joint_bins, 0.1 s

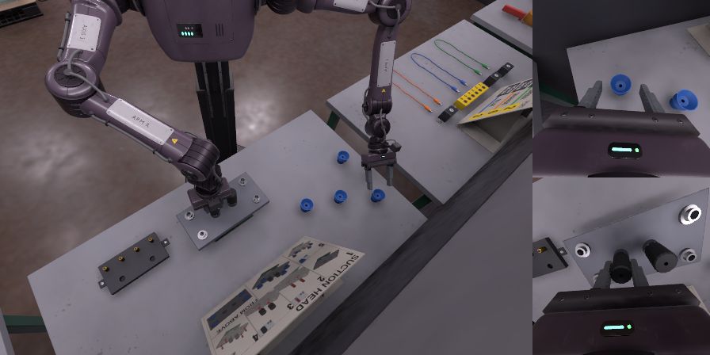R joints 81 10 -101 70 -75 -4 133, 510 -18 134, 0 0 -100, -30 95 0, 33. L joints 62 84 -124 82 22 -3 -82, 458 577 72, 76 8 -65, 10 -99 0, 68. Torso joints 890. Base. Camera 843 54 923, -47 12 -88, 13 99 6

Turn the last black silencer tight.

126 129 132 129 126 124 147 111 128 128 128 129 128 128 128 158 128 128 128 128
